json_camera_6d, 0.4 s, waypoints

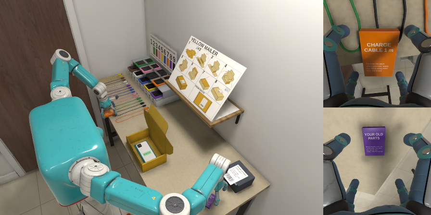R 233 388 996, 1 75 66, 14 65 -74, 105, tips 0 -59 123, 59 0 123, 0 59 123, -59 0 123. L -379 31 1544, 12 71 69, 89 23 -39, 108, tips 0 61 123, 61 0 123, 0 -60 124, -61 0 123. Base. Camera 1900, 0 -76 -65
{"right": {"position": [0.233, 0.388, 0.996], "rotation": [0.990, -0.097, 0.101, 0.140, 0.654, -0.744], "gripper": 0.105, "thumb": [0.000, -0.059, 0.123], "index": [0.059, 0.000, 0.123], "middle": [0.000, 0.059, 0.123], "ring": [-0.059, 0.000, 0.123]}, "left": {"position": [-0.379, 0.031, 1.544], "rotation": [0.433, -0.665, 0.608, 0.894, 0.229, -0.386], "gripper": 0.108, "thumb": [0.000, 0.061, 0.123], "index": [0.061, 0.000, 0.123], "middle": [0.000, -0.060, 0.124], "ring": [-0.061, 0.000, 0.123]}, "base": [0.000, 0.000, 0.000]}

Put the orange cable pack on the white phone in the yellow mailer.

{"right": {"position": [0.233, 0.388, 0.997], "rotation": [0.990, -0.097, 0.101, 0.140, 0.654, -0.744], "gripper": 0.105, "thumb": [0.000, -0.059, 0.123], "index": [0.060, 0.000, 0.123], "middle": [0.000, 0.059, 0.123], "ring": [-0.060, 0.000, 0.123]}, "left": {"position": [-0.379, 0.036, 1.549], "rotation": [0.433, -0.662, 0.612, 0.893, 0.225, -0.389], "gripper": 0.108, "thumb": [0.000, 0.060, 0.123], "index": [0.060, 0.000, 0.123], "middle": [0.000, -0.060, 0.124], "ring": [-0.061, 0.000, 0.123]}, "base": [0.000, 0.000, 0.000]}
